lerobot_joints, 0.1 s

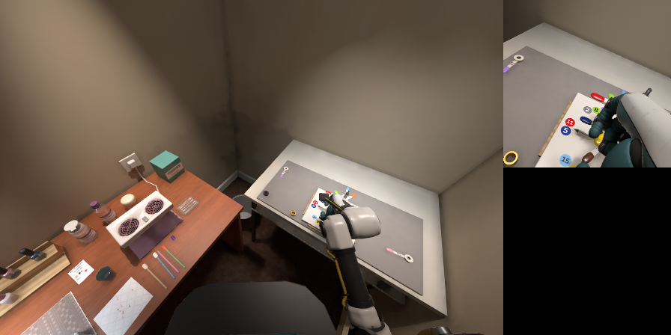R joints -10 16 127 1 -75 50, 409 -290 931, 23 24 -94, 82 -57 5, 17, tips 17 25 107, 17 70 107, 6 44 74, -10 40 66, -22 39 59. Torso joints 411. Base. Camera 75 -5 1516, 70 -1 -71, -2 -100 0
{"j1.pos": -9.6, "j2.pos": 15.7, "j3.pos": 127.1, "j4.pos": 1.0, "j5.pos": -74.8, "j6.pos": 49.7, "grip.pos": 18, "thumb_x.pos": 16.7, "thumb_y.pos": 24.6, "thumb_z.pos": 106.7, "index_x.pos": 17.0, "index_y.pos": 69.7, "index_z.pos": 107.3, "middle_x.pos": 6.3, "middle_y.pos": 43.6, "middle_z.pos": 74.2, "ring_x.pos": -9.7, "ring_y.pos": 40.4, "ring_z.pos": 66.0, "little_x.pos": -21.5, "little_y.pos": 39.4, "little_z.pos": 59.4, "t1.pos": 411.4, "forward.pos": 0.0, "left.pos": 0.0, "turn_left.pos": 0.0}

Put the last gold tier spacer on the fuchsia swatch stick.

{"j1.pos": -5.7, "j2.pos": 9.3, "j3.pos": 121.1, "j4.pos": 6.0, "j5.pos": -71.6, "j6.pos": 35.6, "grip.pos": 18, "thumb_x.pos": 16.8, "thumb_y.pos": 23.8, "thumb_z.pos": 105.8, "index_x.pos": 17.0, "index_y.pos": 69.5, "index_z.pos": 107.8, "middle_x.pos": 6.3, "middle_y.pos": 43.6, "middle_z.pos": 74.5, "ring_x.pos": -9.7, "ring_y.pos": 40.4, "ring_z.pos": 66.1, "little_x.pos": -21.4, "little_y.pos": 39.5, "little_z.pos": 59.5, "t1.pos": 411.4, "forward.pos": -0.2, "left.pos": 0.1, "turn_left.pos": 0.0}
